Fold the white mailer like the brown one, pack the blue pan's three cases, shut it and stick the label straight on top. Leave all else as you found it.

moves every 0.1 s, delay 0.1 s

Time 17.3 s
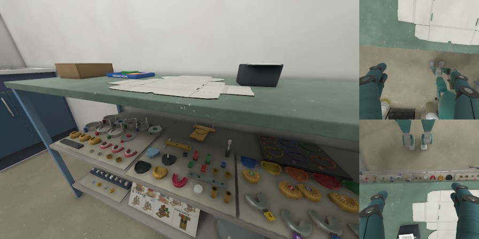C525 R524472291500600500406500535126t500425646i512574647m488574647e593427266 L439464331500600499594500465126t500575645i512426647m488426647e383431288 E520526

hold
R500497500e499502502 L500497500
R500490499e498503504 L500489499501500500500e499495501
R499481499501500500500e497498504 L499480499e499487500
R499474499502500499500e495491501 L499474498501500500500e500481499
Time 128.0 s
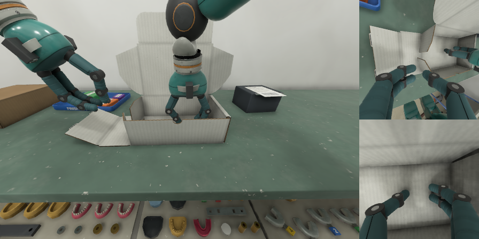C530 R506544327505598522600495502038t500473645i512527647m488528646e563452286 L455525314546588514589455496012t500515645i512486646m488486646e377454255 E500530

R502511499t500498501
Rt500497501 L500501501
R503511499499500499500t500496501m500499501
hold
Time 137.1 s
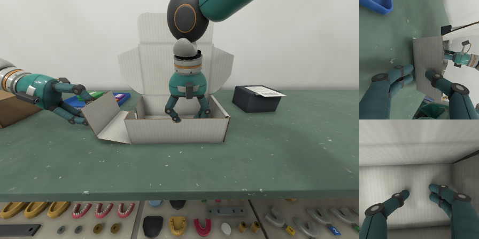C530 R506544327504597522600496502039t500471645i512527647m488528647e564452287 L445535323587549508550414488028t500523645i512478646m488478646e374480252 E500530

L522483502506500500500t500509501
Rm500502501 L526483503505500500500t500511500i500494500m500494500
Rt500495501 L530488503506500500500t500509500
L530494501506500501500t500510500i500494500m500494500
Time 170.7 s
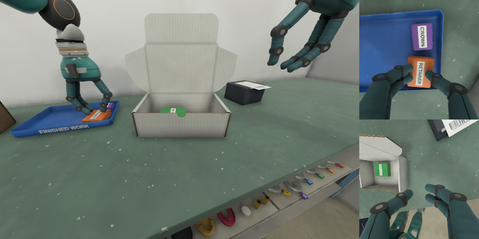C530 R558504323474596513597525505024t500479646i512520646m488520647e618439256 L434541336499600500599501516023t500520645i512480647m488480647e402452277 E500530

hold
L495504499
L492504497
L489504496t500501500e496497497
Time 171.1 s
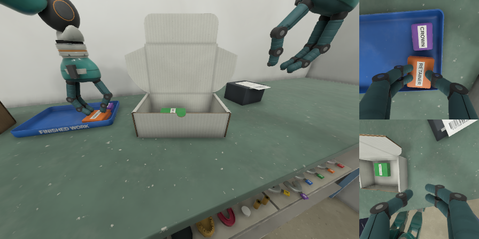C530 R558504323474596513597525505024t500479646i512520646m488520647e618439256 L433541336499600500599501516024t500521645i512480647m488480647e400452276 E500530

L488504496
L489504496m500499500
L489504497
Lt500499500
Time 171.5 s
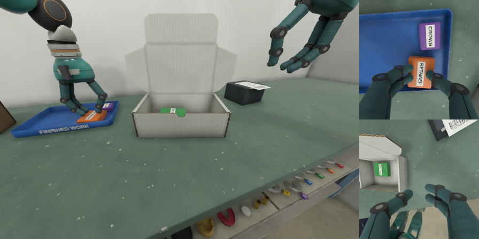C530 R558504323474596513597525505024t500479646i512520646m488520647e618439256 L429541335499600500599500516025t500523645i512480647m488481646e398451275 E500530

L495502498
L497496498t500498500
L498488499t500503500i500494500m500494500
L501484500t500513500i500486500m500486500
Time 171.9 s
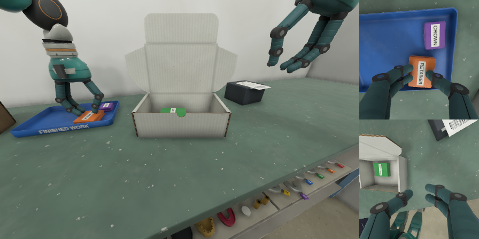C530 R558504323474596513597525505024t500479646i512520646m488520647e618439256 L428539335499600500599501516025t500522645i512479647m488479647e398449274 E500530

L502485498500500500500t500521500i500479500m500479500
L502488497t500520500i500480500m500481500
L502488498500500499500m500487500
L502489499
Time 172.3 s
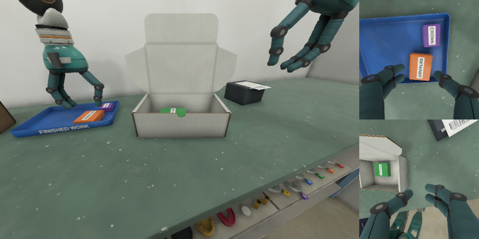C530 R558504323474596513597525505024t500479646i512520646m488520647e618439256 L429533334499600500599501516067t500543646i512458647m488459647e397446272 E500530

L502490499
L501494499i500499500
hold
L500500500
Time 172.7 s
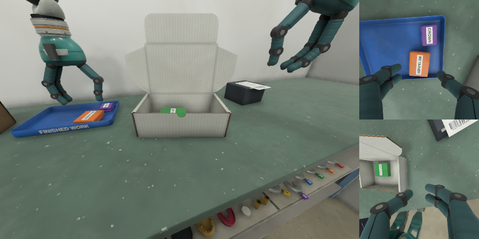C530 R558504323474596513597525505024t500479646i512520646m488520647e618439256 L429530333500600500599500516072t500545645i512456647m488456647e396445272 E500530

L500499500
hold
hold
hold
L500512499500501500500
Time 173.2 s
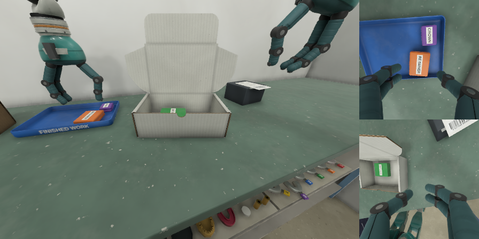C530 R558504323474596513597525505024t500479646i512520646m488520647e618439256 L429530333500600500599500516072t500545645i512456647m488456647e396445272 E500530

L500523499500502500500
L500529499500502500500
L500526500
L500521500
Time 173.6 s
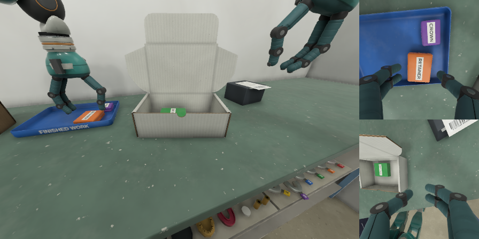C530 R558504323474596513597525505024t500479646i512520646m488520647e618439256 L429540333500600500599500513072t500545645i512456647m488456647e397450273 E500530

L500516500
L500509500
hold
hold
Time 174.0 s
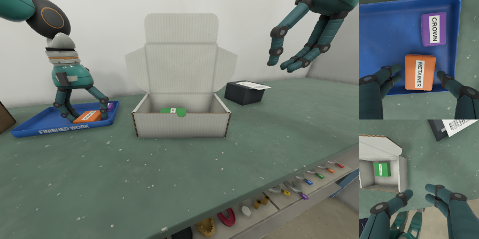C530 R558504323474596513597525505024t500479646i512520646m488520647e618439256 L429545333500600500599500513072t500545645i512456647m488456647e397453274 E500530

Lt500496500i500504500m500504500
Lt500488500i500512500m500512500
Lt500488500
Lt500493500i500507500m500507500
Lt500495499i500504499m500504499
Lt500486497i500509498m500510498
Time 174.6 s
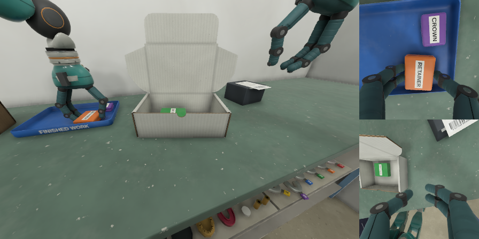C530 R558504323474596513597525505024t500479646i512520646m488520647e618439256 L429545333500600500599500513053t500536645i512465646m488465646e397453274 E500530

Lt500478494i500516496m500516496
hold
Lt500477494i500518496m500518496
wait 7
L500474500e499484496
L500447500e496471490
L503434500500499500500e497467488
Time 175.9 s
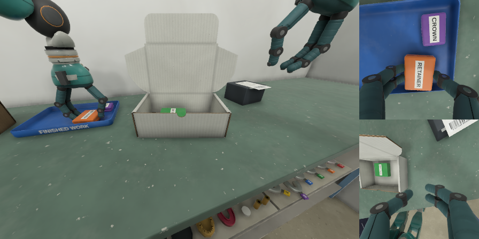C530 R558504323474596513597525505024t500479646i512520646m488520647e618439256 L429537333500600500599500514052t500535645i512466646m488466646e396446272 E500530

L509442497499495500500
L526457497500486500500
L543475496500476500500
L554491495499470500500
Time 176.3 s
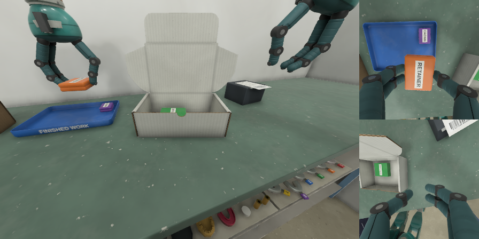C530 R558504323474596513597525505024t500479646i512520646m488520647e618439256 L437515332500600501596500528052t500535645i512466646m488466646e400436271 E500530

L556499497500469500500e534491515
L556505498500469499500e538493516
L556506499500468499500
L557507500500468499500
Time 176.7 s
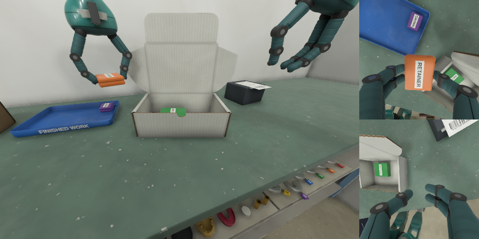C530 R558504323474596513597525505024t500479646i512520646m488520647e618439256 L461515331500600500574500568052t500535645i512466646m488466646e416434278 E500530

L557506500500468500500
L556506500500468500500
L555507500500468499500
L553506500500470499500
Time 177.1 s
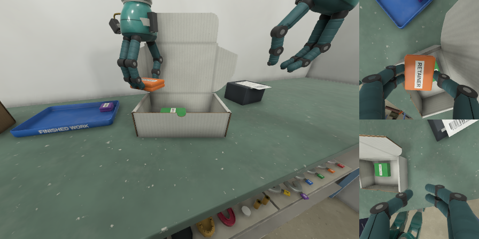C530 R558504323474596513597525505024t500479646i512520646m488520647e618439256 L485518331499600500534501594052t500535645i512466646m488466646e436435283 E500530

L546506500500473500500
L531504500501482500500
L514502500501491499500
L504500500
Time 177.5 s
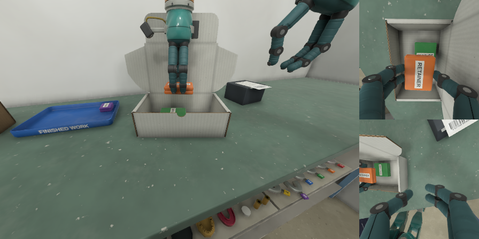C530 R558504323474596513597525505024t500479646i512520646m488520647e618439256 L502520331499600500502500600052t500535645i512466646m488466646e449438284 E500530

L501500500
hold
hold
hold
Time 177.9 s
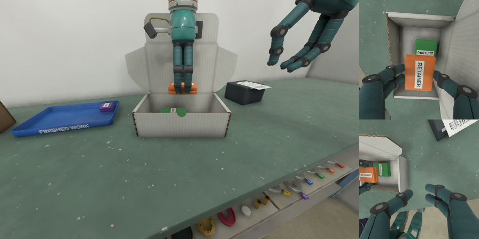C530 R558504323474596513597525505024t500479646i512520646m488520647e618439256 L503520331500600500500500600052t500535645i512466646m488466646e449438284 E500530

hold
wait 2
L515511499
L528522499
L533529499
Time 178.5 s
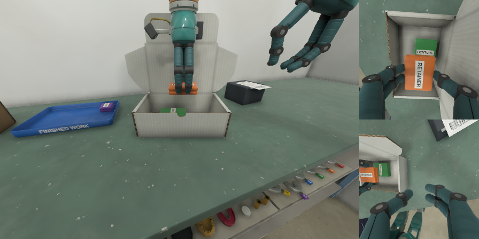C530 R558504323474596513597525505024t500479646i512520646m488520647e618439256 L507523330500600500501500600052t500535645i512466646m488466646e455442284 E500530

L529529501
L519534500500500500500
L508538500
L501530501
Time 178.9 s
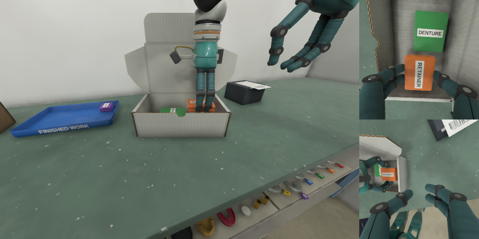C530 R558504323474596513597525505024t500479646i512520646m488520647e618439256 L517537330500600499501501600052t500535645i512466646m488466646e464454285 E500530

L498518501t500483496i500513498m500514498
L498508500t500494499i500505499m500505499e502501499
Lt500501500i500499500m500499500e502498499
Lt500502500i500498500m500498500
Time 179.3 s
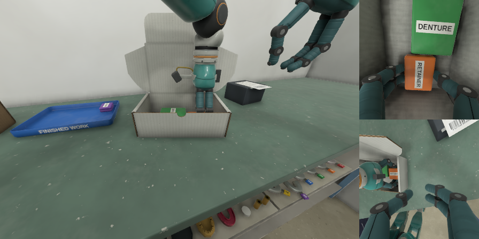C530 R558504323474596513597525505024t500479646i512520646m488520647e618439256 L517544330500600500501500600053t500536645i512465646m488465646e465456284 E500530

Lt500503500i500497500m500497500
Lt500504500i500496500m500496500
Lt500505500i500495500m500495500
Li500497500m500497500
